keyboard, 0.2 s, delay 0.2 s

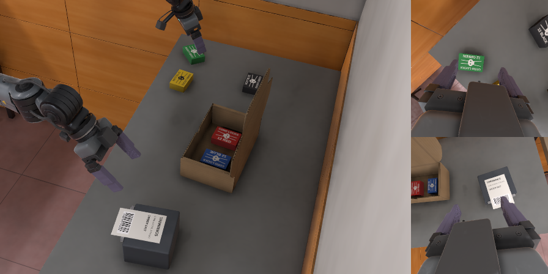R -130 917 745, 62 76 -19, -30 0 -96, 94. L 29 1006 1374, 32 94 13, 37 0 -93, 94. Camera 1092, 4 73 68, 100 -6 0

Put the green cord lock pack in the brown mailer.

L> w1
